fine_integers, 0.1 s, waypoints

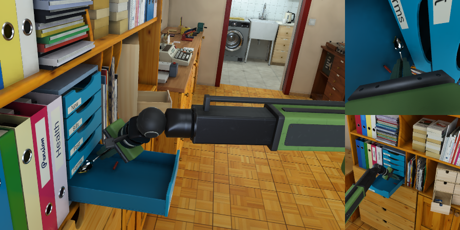R 888 54 972, 63 -40 -67, 67 -17 72, 6. Camera 609 831 1461, 9 -91 -39, -99 -14 8
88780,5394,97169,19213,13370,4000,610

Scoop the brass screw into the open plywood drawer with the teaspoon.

87746,7398,97157,18016,15224,4898,489
